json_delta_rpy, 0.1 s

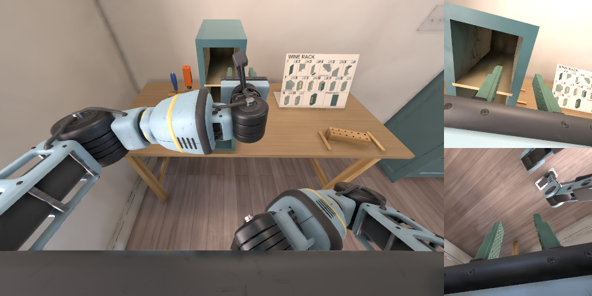R 208 -62 105, -1 1 -100, -91 43 1, 50. L 619 -52 386, 100 0 1, 0 -100 0, 50. Base. Head 0 50. Camera 179 0 573, 64 0 -77, 0 -100 0

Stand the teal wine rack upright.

{"left": {"position": {"x": -18.7, "y": -0.3, "z": 0.8}}}
